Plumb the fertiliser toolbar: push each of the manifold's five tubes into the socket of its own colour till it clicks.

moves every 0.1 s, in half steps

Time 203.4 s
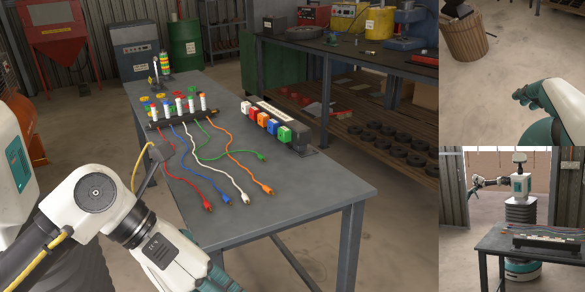C526 R488601346537581545560516422096t515488623i521606624m504606625r487607622l472604602e403582290

R500496504
R500492504
R499480502e497482498
R499466502e496472500
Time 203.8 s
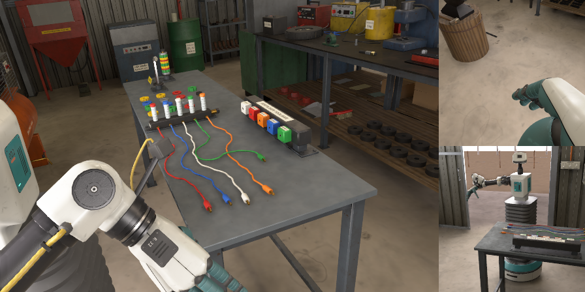C526 R488599346537581545560516422096t515488623i521606624m504606625r487607622l472604602e404582290

R498452503e496466502
R499446506e500466504
R500440504e503466506
R501444503e501466505
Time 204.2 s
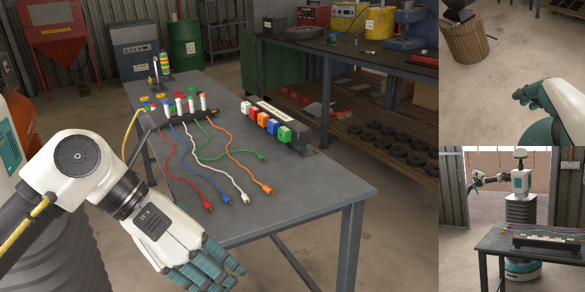C526 R488587346537581545560516422096t515488623i521606624m504606625r487607622l472604602e404576291

R501450503e498462503
R500456504e496460500
R500456504e496460500
R500456504e496458500
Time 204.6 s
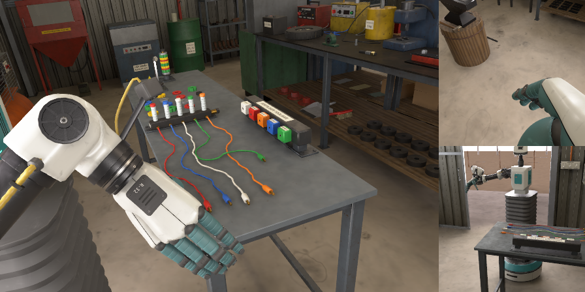C526 R488577346537581545560516422096t515488623i521606624m504606625r487607622l472604602e405569293

R501454503e496458500
R501454503e496458500
R500458504e496458500
R500460504e494458499
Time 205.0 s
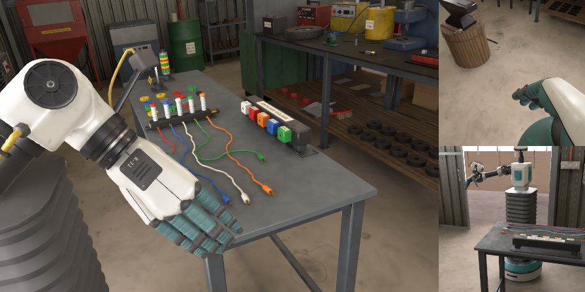C526 R488569346537581545560516422096t515488623i521606624m504606625r487607622l472604602e405561293

R500464504e493456496
R501474503e490460494
Re491474495
hold
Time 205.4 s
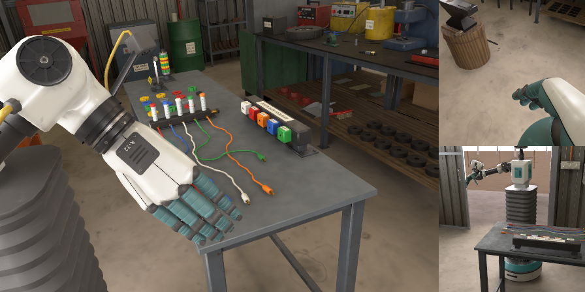C526 R488565346537581545560516422096t515488623i521606624m504606625r487607622l472604602e404555293

hold
hold
hold
B500501501
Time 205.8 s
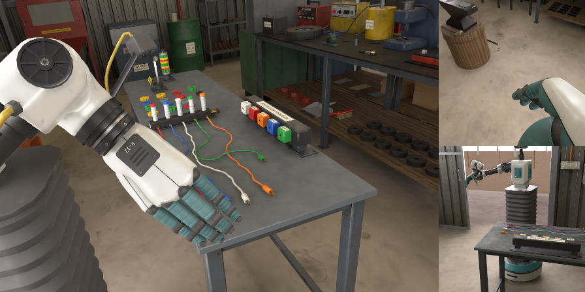C526 R488565346537581545560516422096t515488623i521606624m504606625r487607622l472604602e404555293

B503505507
B507512517
B512521529
B516530541
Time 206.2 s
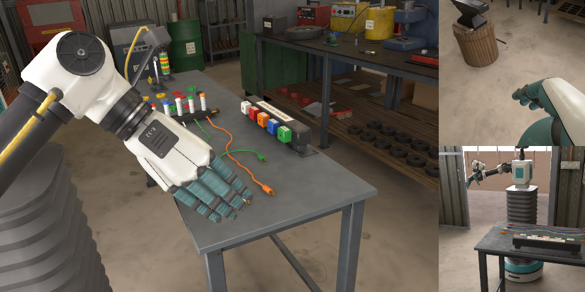C526 R493565360534581548565516426096t515488623i521606624m504606625r487607622l472604602e412556302

B520538550
B523545559
B525549565
B527555573
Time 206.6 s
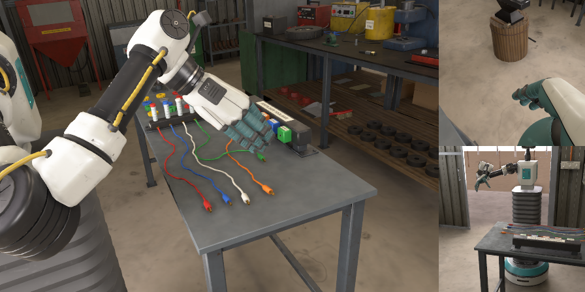C526 R505565401526581552576516437096t515488623i521606624m504606625r487607622l472604602e435556332

B528558577
B528558577
B528558578
B527557577
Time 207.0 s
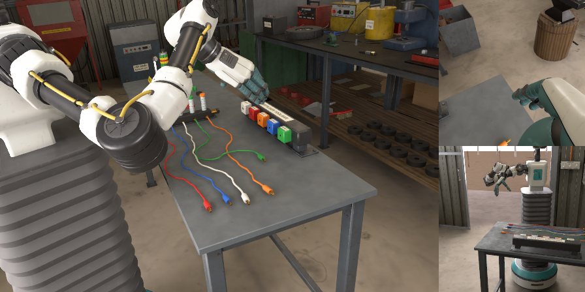C526 R509565463513581557588516456096t515488623i521606624m504606625r487607622l472604602e456555379

B526555573
B525551568
B523545561
B519537551
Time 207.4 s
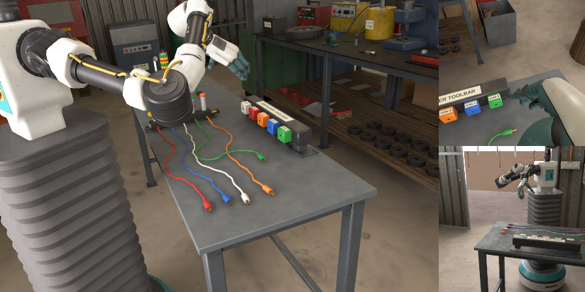C526 R498565522500582558596516477096t515488623i521606624m504606625r487607622l472604602e466555423

B516531541
B512523531
B508514519
hold
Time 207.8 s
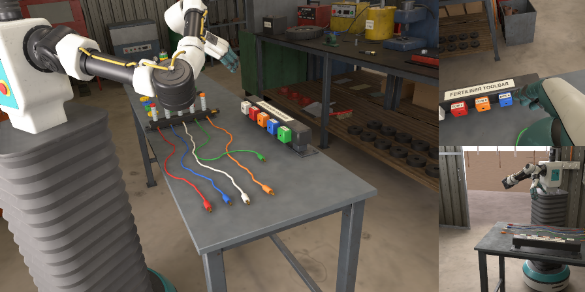C526 R491565542496582558597516484096t515488623i521606624m504606625r487607622l472604602e467554444

hold
hold
hold
R492496509
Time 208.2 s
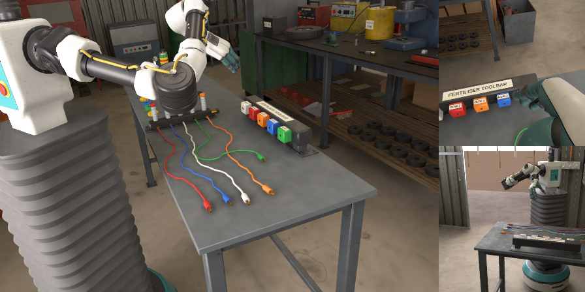C526 R492565540496581558597516485096t515488623i521606624m504606625r487607622l472604602e467555445

hold
hold
hold
hold
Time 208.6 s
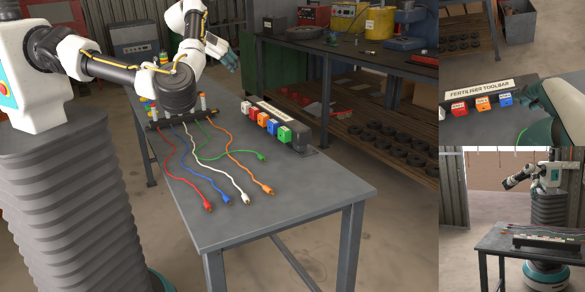C526 R491565542496581558597516485096t515488623i521606624m504606625r487607622l472604602e467555446

R498496501 E498500
E484501
E457503
E424506
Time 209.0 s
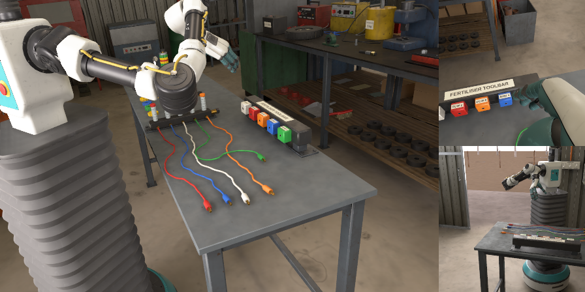C526 R492565541496581558597516485096t515488623i521606624m504606625r487607622l472604602e467556446

E392508
E368510
E355511
E356511
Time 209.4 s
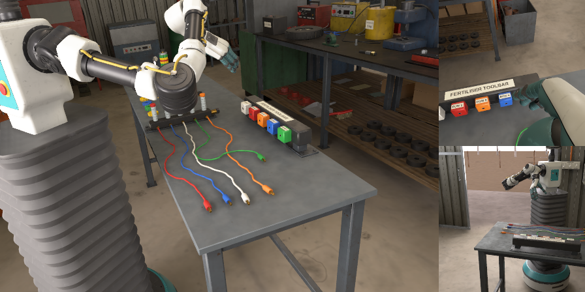C526 R491565541496581558597516485096t515488623i521606624m504606625r487607622l472604602e467556446

E369510
E394508
E428505
hold
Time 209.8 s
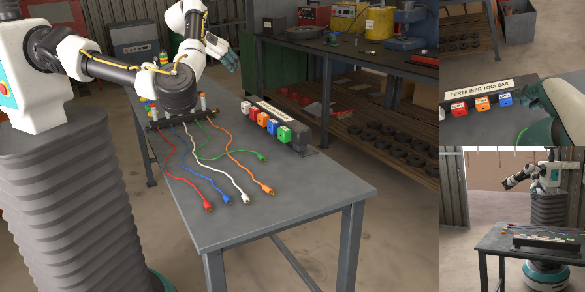C526 R491565541496581558597516485096t515488623i521606624m504606625r487607622l472604602e467556446

hold
hold
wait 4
Rm500499500
Ri498500500m500485500r500492501l500499501
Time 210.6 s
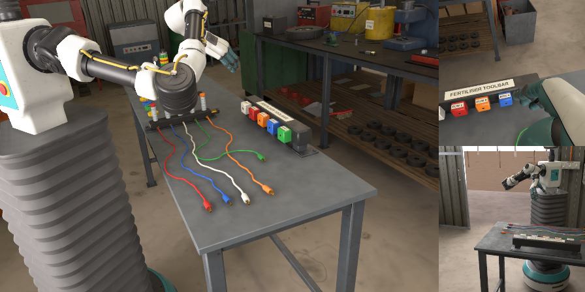C526 R491565541496581558597516485096t515488623i521606624m504606625r487607622l472604602e467556446

Ri496500500m500453485r500462496l502480507
Ri495500500m501445465r502437471l505448498
Rm502458453r502446450l507438471
Ri498500500m502482464r502474451l505459452
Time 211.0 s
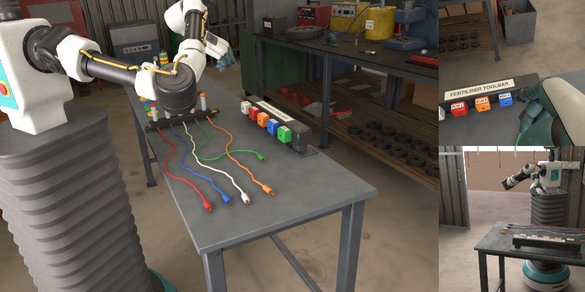C526 R491565541496581558597516485074t515488623i516605624m505549592r489544595l477552600e467556446

Rr501495473l502486464
Rl500501485
Rr501500498l501500497
Rr500500498l501500498
R493498505502498502500
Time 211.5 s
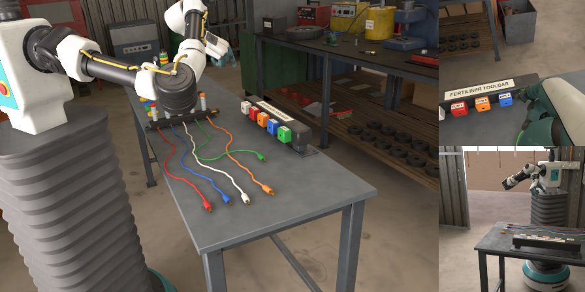C526 R491565541496581558597516485072t515488623i516605624m506543575r490540567l479539563e467556446

R488498512505498505500r500500499l500500498
R483500518509496507500l500500498
R476500525514494512500
R469498532518494517500
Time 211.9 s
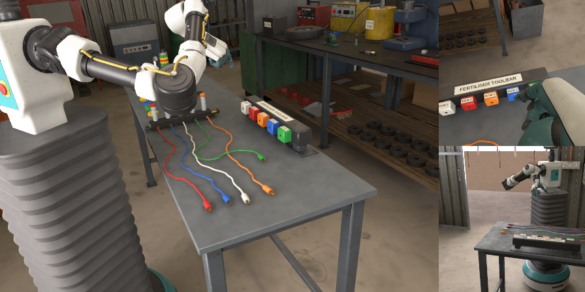C526 R488565545489577563597523489072t515488623i516606624m506543575r490540566l479539560e467556446

R462496537521492521500
R457494542524492526500
R451488543530492531500
R447482544533492536500
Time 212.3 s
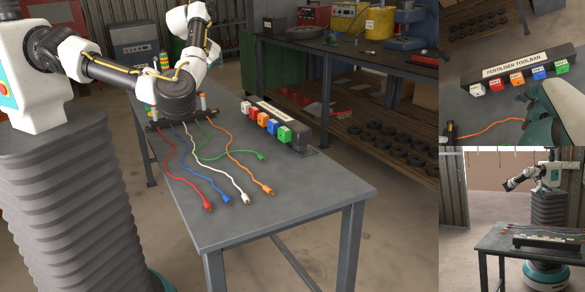C526 R479564553473561574591541500072t515488623i516606624m506543575r490540566l479539560e466560447

R444476546536492540500
R446468546537494546500
R449458543540496553500
R455448540544500557500
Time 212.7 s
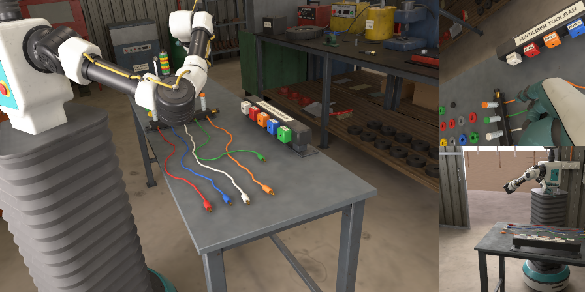C526 R467556563454527585573566518072t515488623i515606624m506543575r490540566l479539560e465565449

R464438535546502566500
R478432527545504572500
R495428519545506576500
R514426512546510582500
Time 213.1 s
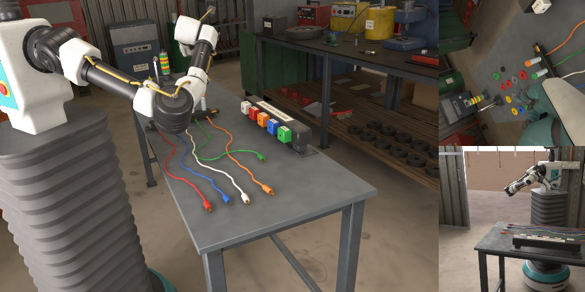C526 R463543568455481587539583539072t515488623i515606624m506543575r490540566l479539560e462571450

R538430504545514588500
R561442495544518592500
R583458487544520596500
R603480478541522602500
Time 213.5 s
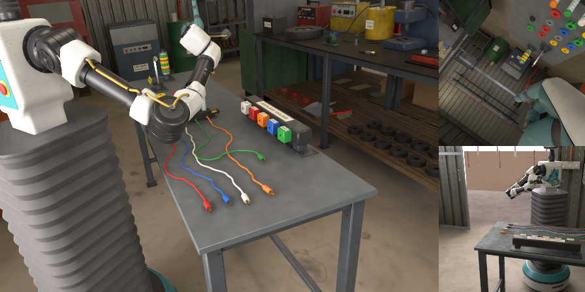C526 R477527567501432573485572567072t515488623i515606624m506543575r490540566l479539560e458578450

R620506470538524605500
R631536466536528605500
R632566460536532607500
R631598454534534609500
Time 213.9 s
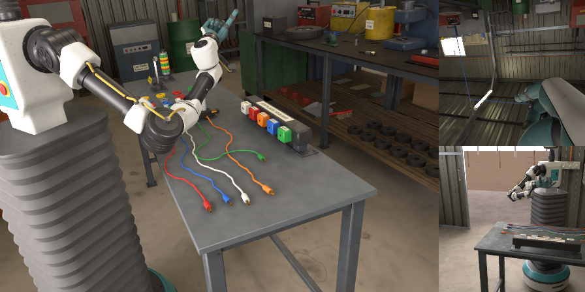C526 R507534558566442548460527587072t515488623i515606624m506543575r490540566l479539560e452585450

R615628453530534608500
R597652452524534605500
R574674453522536605500
R550688453518538602500
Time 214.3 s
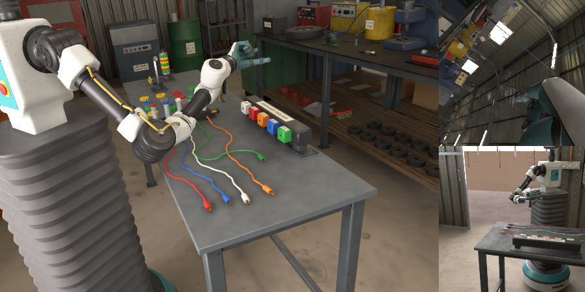C526 R530568546598502521479484597072t515488623i515606624m506543575r490540566l479539560e445592451

R526692453513540597500
R507676457507542584500
R499656457503548571500
R501624458497554556500
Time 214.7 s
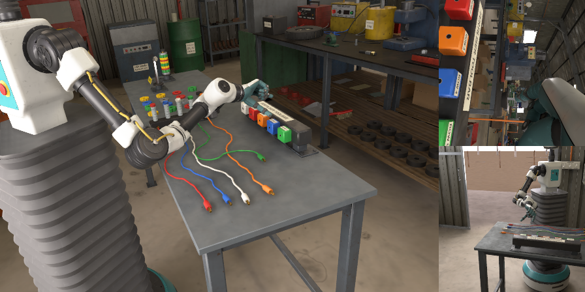C526 R533609535580560495523477594072t515488623i515606624m506543575r490540566l479539560e438600457

R504590460492558539500
R503558466490558525500
R500536476488554514500
R495518483487550508500
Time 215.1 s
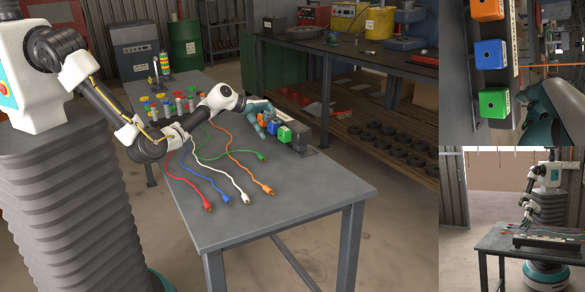C526 R533624527558574466559490580072t515488623i515606624m506543575r490540566l479539560e435604472

R489508490487546504500
R483500495488542502500
R480496501490536500500
R477492503490532500500
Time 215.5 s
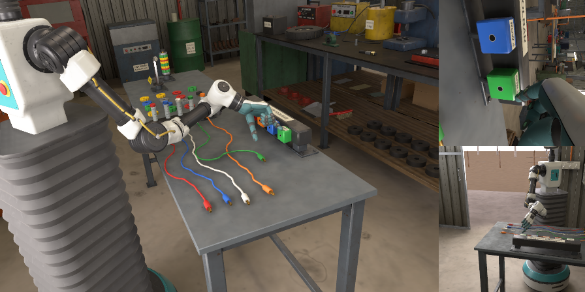C526 R530626524541572443582498557072t515488623i515606624m506543575r490540566l479539560e433604486

R477488505492528499500
R476488508492526499500
R476488508492522497500
R478486509494518497500
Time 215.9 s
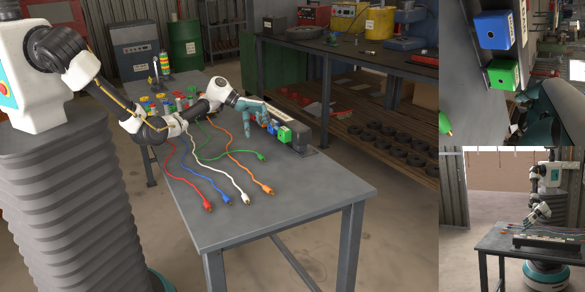C526 R525625525528568433592501539072t515488623i515606624m506543575r490540566l479539560e432602496

R483488507496514497500
R487488504496510497500
R490492502498506500500
hold
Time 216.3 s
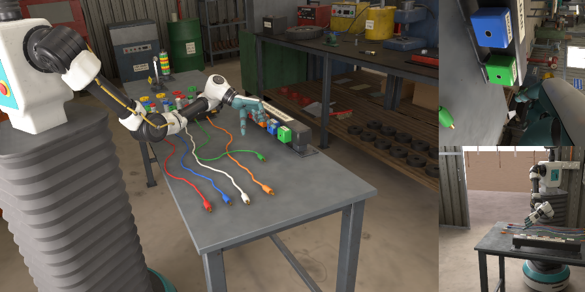C526 R522623527523566428595500530072t515488623i515606624m506543575r490540566l479539560e431601500

hold
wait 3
R496494499
R494492499
hold
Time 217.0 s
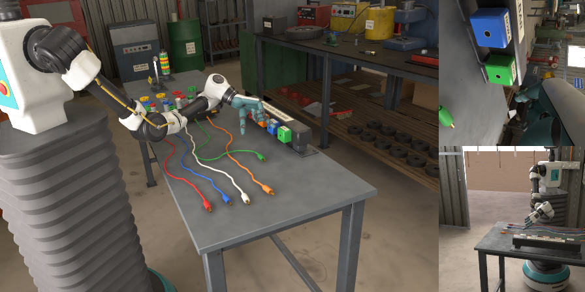C526 R522623527522566428595500530072t515488623i515606624m506543575r490540566l479539560e431601500

hold
hold
R498514500t500508502i500493502
R498532500t500512501i500489501
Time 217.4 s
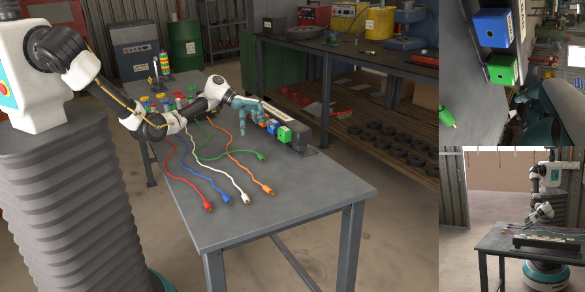C526 R522625527522566428595500530066t515492624i516602625m506543575r490540566l479539560e431601500

R496550499t500511501i500488501
R496558499500500498500t500511500i500488500
R496556499t500511500i500488500
R498546500t500512500i500488500
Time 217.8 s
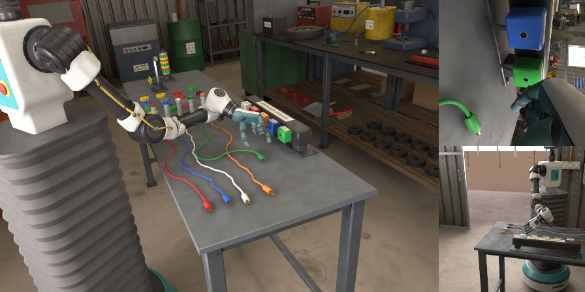C526 R522637527522566428596500530042t515507625i516585625m506543575r490540566l479539560e429602500

R498532500500500500500t500511500i500488500
R496520499t500510500i500488500
R498508502t500510500i500488500
Rt500509500i500495500
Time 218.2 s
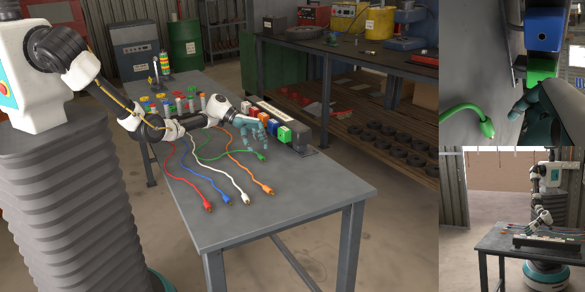C526 R522642527522565428596500530025t515518625i516572626m506543575r490540566l479539560e429602500

Rt500509500i500495500
Rt501513497i502484496m500500498r500501499l500501498
Rt500504500i500497500m500501500r500501500l500500499
Rt501518495i502483495m500500499r500500499l500500499
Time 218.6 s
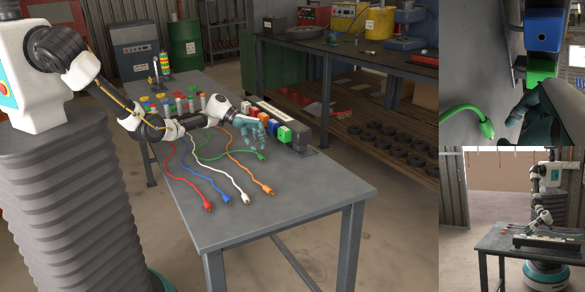C526 R522641527522566428596500530008t516529624i517562624m506544574r490540566l479539559e429602501

R498508498t499497501i498507502m500500501r500500501l500500501
R498522500
R498528500
R500526502500498498500
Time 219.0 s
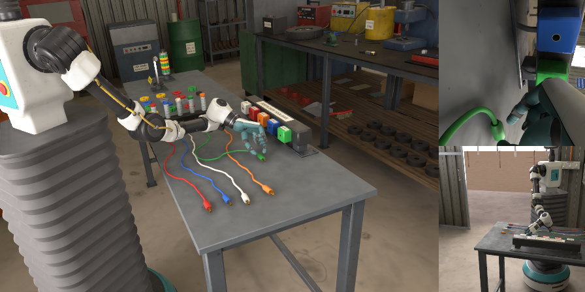C526 R522647527522565428596500530012t515528624i515566626m506543574r490540566l478539560e429602501

R500520500
R498514500
R498506500
hold
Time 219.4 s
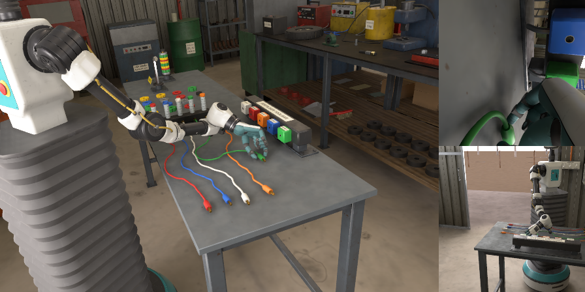C526 R522650527523565428595499530013t515527624i515567626m506543574r490540566l478539560e430601502

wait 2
Rt500505500i500494500
hold
Rt500505500i501493500
Rt500504500i501493500
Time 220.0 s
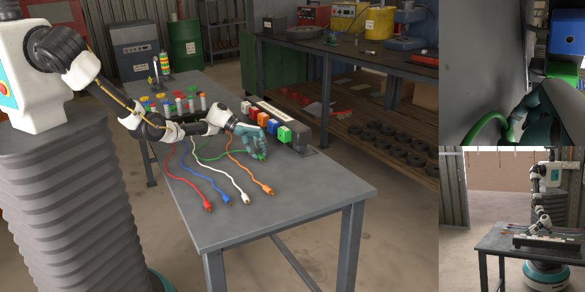C526 R522650527523565428595499530007t515531624i515562626m506543574r490540566l478539560e430601502

Ri501495498
Rt501510497i502488496m500500498r500500498l501500498
Rt502518493i503482492m500500497r500500497l501500497
Rt502521492i503481492m500500497
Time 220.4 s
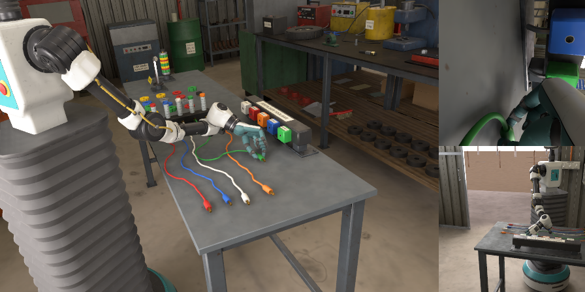C526 R522650527523565428595499530005t515531625i516559626m506544573r490540565l479539559e430601502

R496488499t502521493i503480493m500500497r500500497l501500497
R496474499500498500500m500500497r500500497
R496464499500492502500m500500497l500500498
R496466499498480502500i504480492m500500497r500500497l500500498
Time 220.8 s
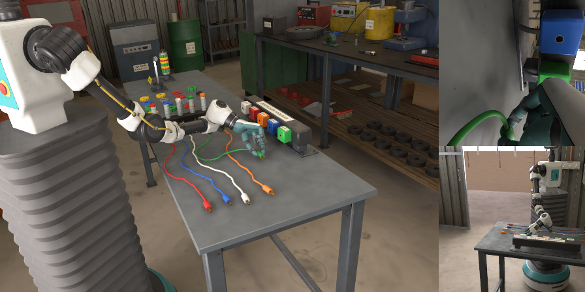C526 R522647527524565428595500532004t515532624i516559626m507544570r491540562l479539556e429602500

R494470497498470502500
R492472497498464502500m500500497r500500497l500501498
R492472497498464500500
R492474497496464499500t503520493m500500497r499501498l500501498
